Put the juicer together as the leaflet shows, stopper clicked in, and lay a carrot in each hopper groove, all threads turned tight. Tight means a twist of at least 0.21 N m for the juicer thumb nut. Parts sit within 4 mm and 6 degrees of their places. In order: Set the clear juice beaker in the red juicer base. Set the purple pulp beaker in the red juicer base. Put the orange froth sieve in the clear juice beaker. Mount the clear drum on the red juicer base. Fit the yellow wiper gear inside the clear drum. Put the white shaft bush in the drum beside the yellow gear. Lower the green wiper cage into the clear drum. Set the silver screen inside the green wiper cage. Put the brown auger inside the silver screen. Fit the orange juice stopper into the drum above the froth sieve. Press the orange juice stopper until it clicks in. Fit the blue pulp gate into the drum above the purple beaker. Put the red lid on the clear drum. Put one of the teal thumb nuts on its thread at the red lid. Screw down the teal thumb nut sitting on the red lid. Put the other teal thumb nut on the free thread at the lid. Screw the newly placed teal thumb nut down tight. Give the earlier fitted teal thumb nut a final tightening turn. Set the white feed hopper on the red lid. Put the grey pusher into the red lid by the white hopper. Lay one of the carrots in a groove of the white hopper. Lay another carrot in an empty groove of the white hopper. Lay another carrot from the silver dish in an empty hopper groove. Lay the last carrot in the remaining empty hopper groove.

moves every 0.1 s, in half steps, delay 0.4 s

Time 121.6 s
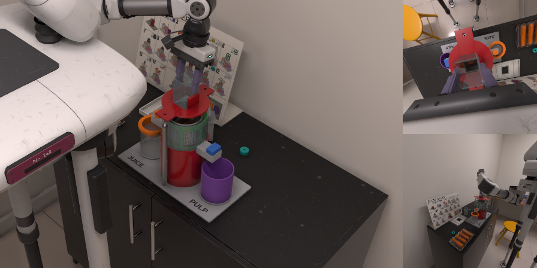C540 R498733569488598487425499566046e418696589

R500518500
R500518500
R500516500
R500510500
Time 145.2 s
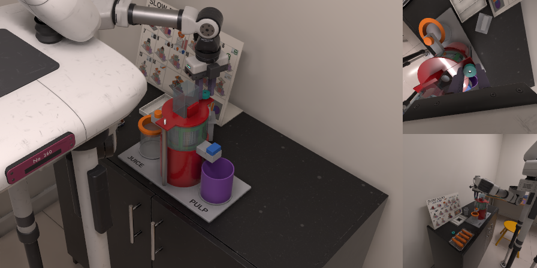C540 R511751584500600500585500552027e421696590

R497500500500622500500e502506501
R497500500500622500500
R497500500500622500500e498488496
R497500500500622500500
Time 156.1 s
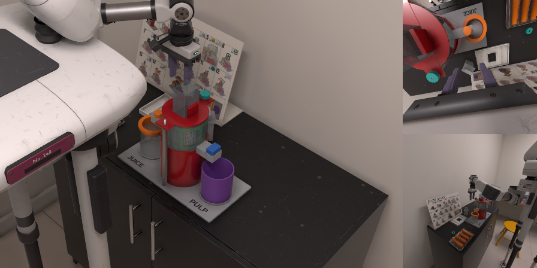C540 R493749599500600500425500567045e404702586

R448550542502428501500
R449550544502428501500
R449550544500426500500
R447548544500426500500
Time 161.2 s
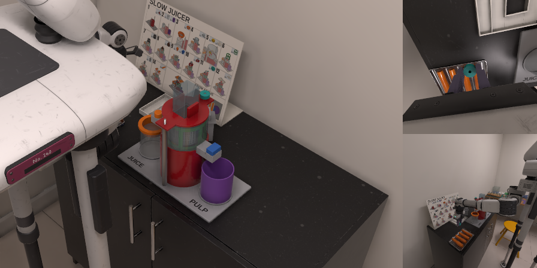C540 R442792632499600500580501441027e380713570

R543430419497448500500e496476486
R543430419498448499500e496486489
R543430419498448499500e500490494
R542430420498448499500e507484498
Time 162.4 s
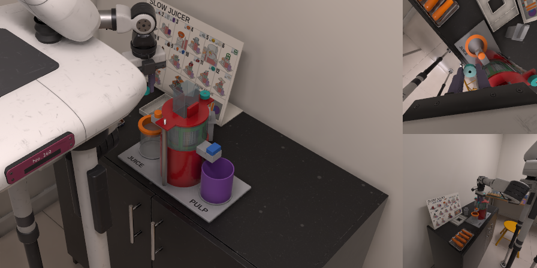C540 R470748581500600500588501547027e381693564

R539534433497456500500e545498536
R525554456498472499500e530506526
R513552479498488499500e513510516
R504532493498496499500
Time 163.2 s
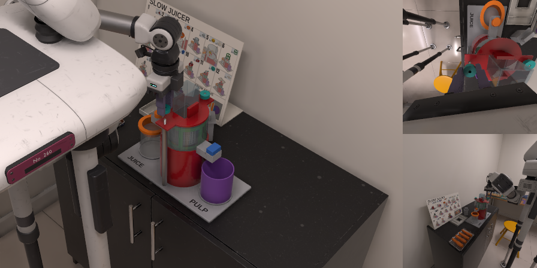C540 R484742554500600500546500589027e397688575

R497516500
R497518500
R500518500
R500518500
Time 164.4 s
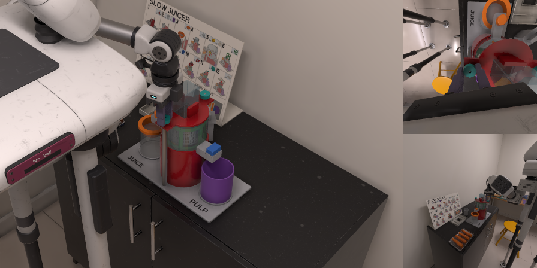C540 R484750554500600500545500589027e397690576

R498500499500622500500e518558528
R497500500500622500500e510538516
R497500500500622500500e502512504
R497500500500622500500e495492496
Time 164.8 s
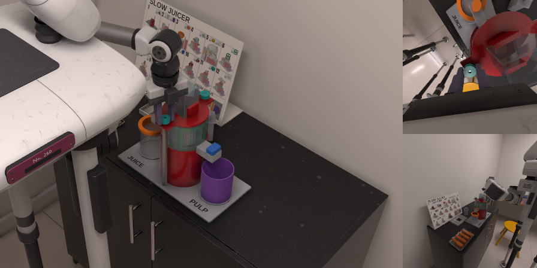C540 R484750554499600500591501542027e399700582

R497500500500622500500e495492496
R497500500500622500500e500502500
R497500500500622500500e500502500
R497500500500622500500e498498499
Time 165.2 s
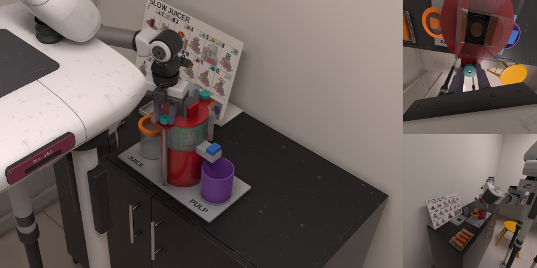C540 R485751554499600500590501456027e402708586

R497500500500622500500e495494496
R496500502500622500500e497502497
R497500503500620500500e497500497
R497500503500620500500e498496496
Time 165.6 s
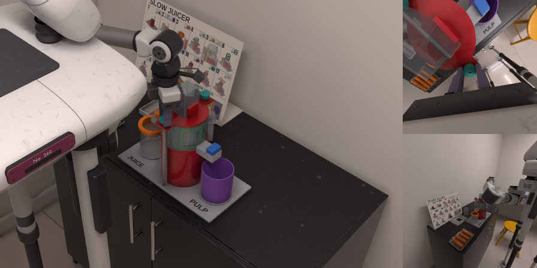C540 R485751554499600500523500403027e402707586

R497500503502622501500e500500500
R497500503502622501500e502504501
R497500503502622501500e498498499
R497500503502622501500e498498499
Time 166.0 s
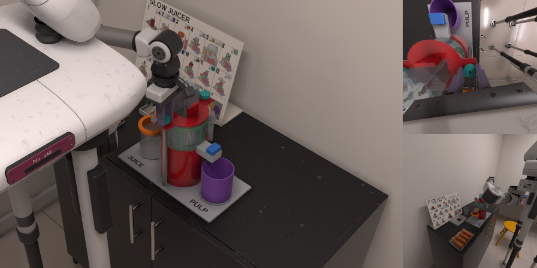C540 R485751554500600500448500414027e402707586

R499500504502622501500e502502501
R500500503500622500500e498498499
R500500503500620500500e498496499
R500500503502620501500e498492499
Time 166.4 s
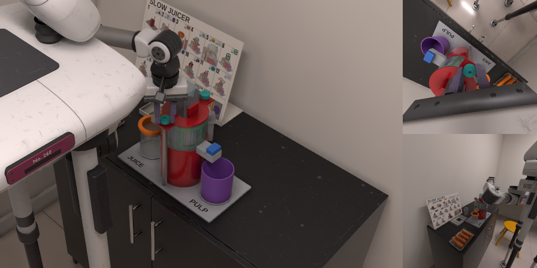C540 R485751554500600500401500486027e402708586

R500500503500622500500e498498499
R500500503500614500500
R500500503501572498500e509524508
R502500501501528498500
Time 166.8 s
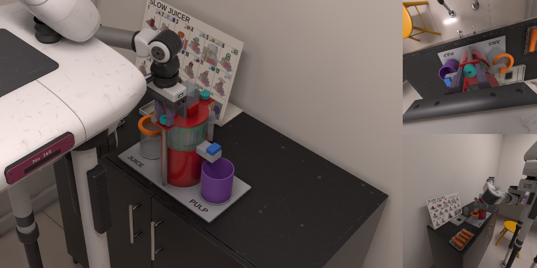C540 R484751554500600500434500575027e402708586

hold
hold
R502500501500500500510
R500500500500500500508
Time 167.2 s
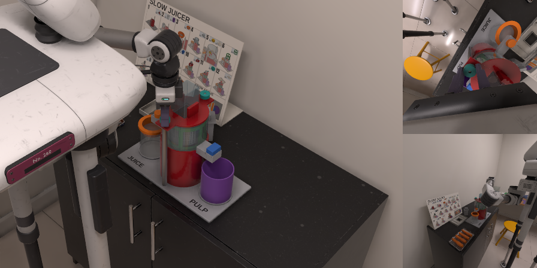C540 R484751554500600500494500600027e403712587

hold
hold
hold
hold
R500500500500490500500
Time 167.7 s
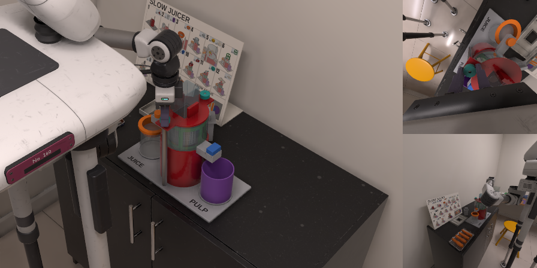C540 R484751554500600500495500600027e403712587

R500500500500450500500
R500500500500408500500
R499500502500386500500e475428465
R499500502500380500500
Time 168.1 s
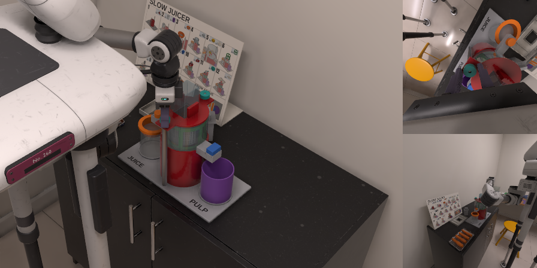C540 R484751554500600500495500600035e403711587

R500500500500380500500e486442470
R500500500500380500500e494466482
R502500501500380500500e500490494
R500500500500380500500e502508504
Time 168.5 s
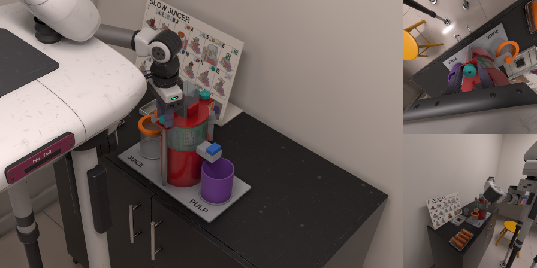C540 R484751554500600500443500582035e400702583

R500498500500380500500e500504503
R500500500500380500500e498492496
R500500500500380500500e500496497
R500500500500380500500e502508504
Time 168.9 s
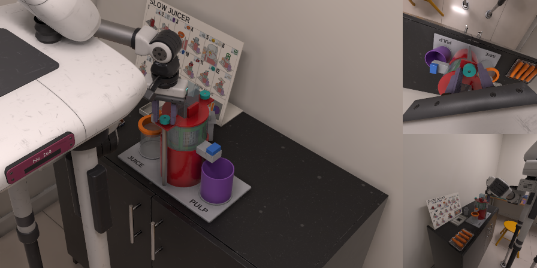C540 R484751554499600500400499508035e398693579

R500500500500380500500e500504503
R500500500500380500500e498492496
R500500500500380500500e498494496
R500500500500380500500e500508503
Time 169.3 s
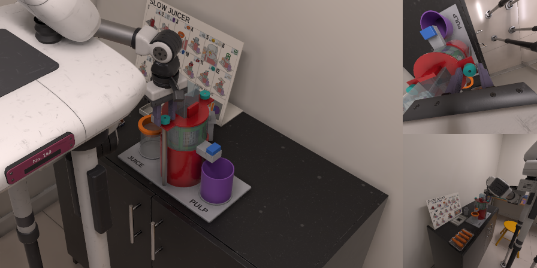C540 R484751554499600500430499429035e398693578

R500500500500380500500e499506502
R500500500502380501500e502500501
R500500500502380501500e497498500
R500500500500380500500e497502500
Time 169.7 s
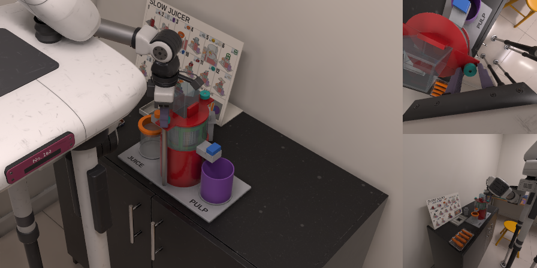C540 R484751554499600500509500400035e398693578

R500500500500380500500e497498497
R500500500500380500500e498498499
R500500500500380500500e500498497
R500500500500388500487
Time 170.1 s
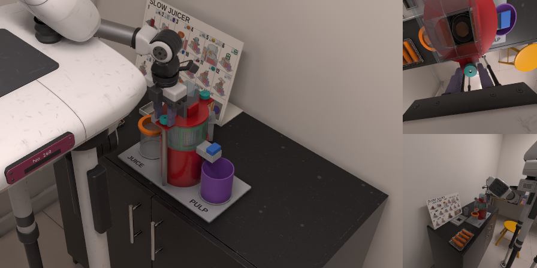C540 R484751554499600500582501443035e398694579

R498500499500430500500e494474482
R500500500500474500500
R501500498500496500500
hold
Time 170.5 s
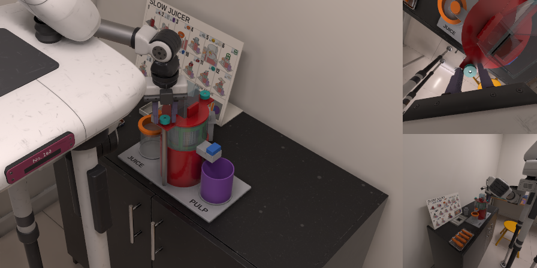C540 R484751554500600499596500526035e397693578

hold
R500500500500508500500
R500500500500548500500
R500500500500592500500
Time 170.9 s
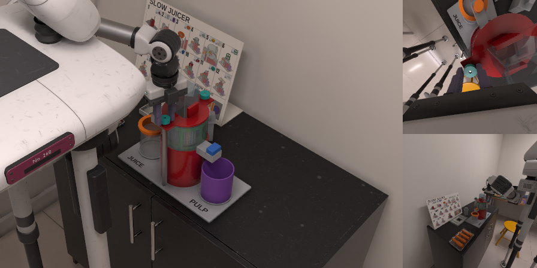C540 R484751554500600500583500555028e397690576

R498500499500616500500
R498500499500622500500e521576539
R498500499500620500500e519560530
R498500499500620500500e513534516
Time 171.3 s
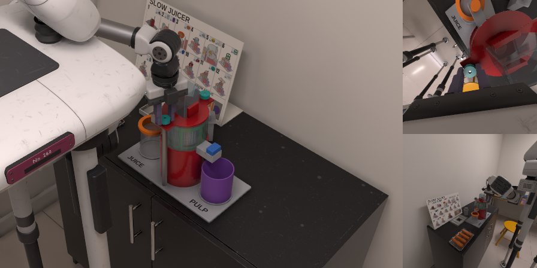C540 R484751554500600500590500543027e397692577

R497500500500620500500e503508503
R497500500500620500500e498500499
R497500500500620500500e500502500
R497500500500622500500e500502500
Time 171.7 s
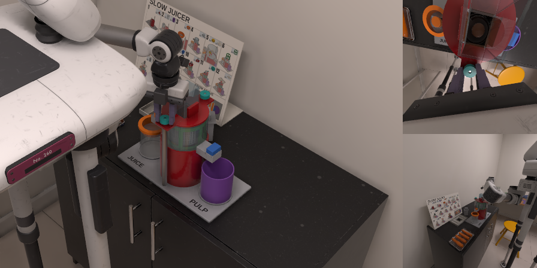C540 R485751554499600500592500461027e401706585

R497500500500622500500e497498497
R496500502500620500500e498504499
R496500502500620500500e500506500
R497500503500620500500e497498497
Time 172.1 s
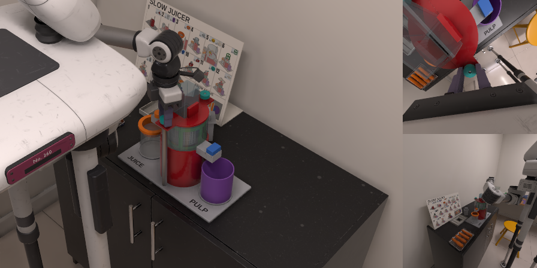C540 R485751554499600500529500404027e402707586

R497500503502620501500e498496499
R497500503502620501500e502504501
R497500503502620501500e500502500
R499500504500620500500e497496497
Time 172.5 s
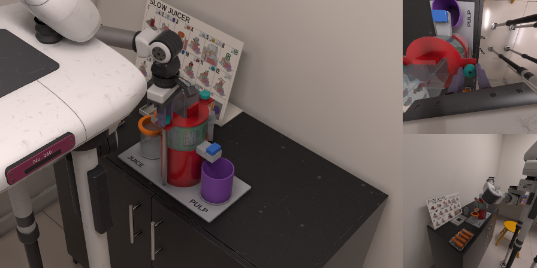C540 R485751554500600500445500416027e402708586

R499500504500620500500e500502500
R500500503502620501500e500502503
R500500503501622498500e498496496
R500500503501622498500e497500497
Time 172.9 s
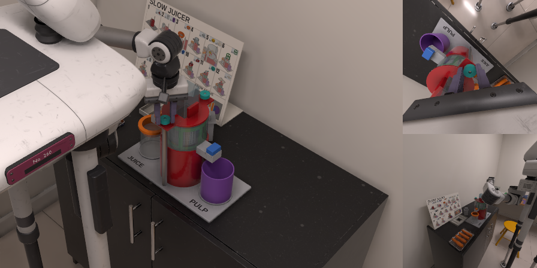C540 R485751554500600500401500488027e402708586

R500500503501620498500e503504500
R500500503500612500500
R502500501500572500500e509524511
hold
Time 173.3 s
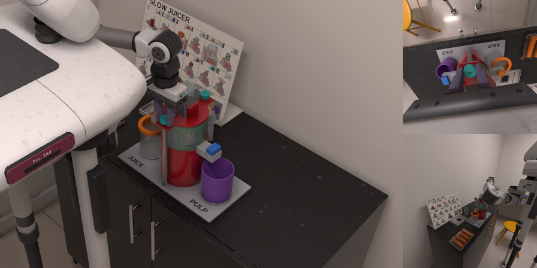C540 R484751554500600500427500569027e402708586

R502500501501504498500
hold
R502500501500500500510
R502500501500498500508
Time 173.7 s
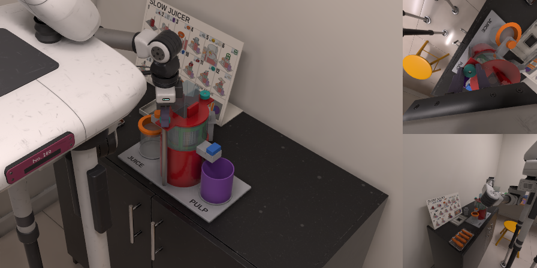C540 R484751554500600500493500600027e403712587

hold
hold
hold
hold
R500500500500492500500
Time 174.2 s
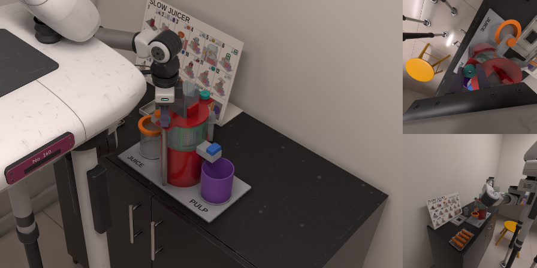C540 R484751554499600500495500600027e403712587

R500500500500452500500
R500500500500408500500
R498498499500384500500e478430468
R498498499500380500500
